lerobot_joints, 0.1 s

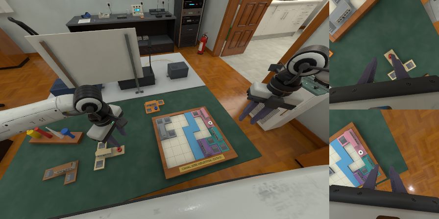R joints 111 87 -111 119 -89 90 -116, 349 -410 948, 0 0 -100, -54 -84 0, 34. L joints 73 42 -84 117 -104 90 139, 386 149 872, 1 -1 -100, -91 42 -1, 46. Torso joints 378. Base. Camera 145 -13 1342, 62 -11 -77, -17 -99 0
{"right_j1.pos": 111.4, "right_j2.pos": 87.4, "right_j3.pos": -111.1, "right_j4.pos": 119.2, "right_j5.pos": -89.1, "right_j6.pos": 89.7, "right_j7.pos": -115.9, "right_grip.pos": 27, "left_j1.pos": 72.7, "left_j2.pos": 42.3, "left_j3.pos": -84.1, "left_j4.pos": 116.9, "left_j5.pos": -104.2, "left_j6.pos": 89.9, "left_j7.pos": 139.3, "left_grip.pos": 36, "t1.pos": 378.0, "forward.pos": 0.0, "left.pos": 0.0, "turn_left.pos": 0.0}

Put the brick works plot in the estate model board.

{"right_j1.pos": 111.4, "right_j2.pos": 87.4, "right_j3.pos": -111.2, "right_j4.pos": 119.2, "right_j5.pos": -89.2, "right_j6.pos": 89.8, "right_j7.pos": -115.9, "right_grip.pos": 27, "left_j1.pos": 69.0, "left_j2.pos": 52.5, "left_j3.pos": -83.2, "left_j4.pos": 120.5, "left_j5.pos": -106.1, "left_j6.pos": 87.9, "left_j7.pos": 149.9, "left_grip.pos": 36, "t1.pos": 378.0, "forward.pos": 0.0, "left.pos": 0.0, "turn_left.pos": 0.0}
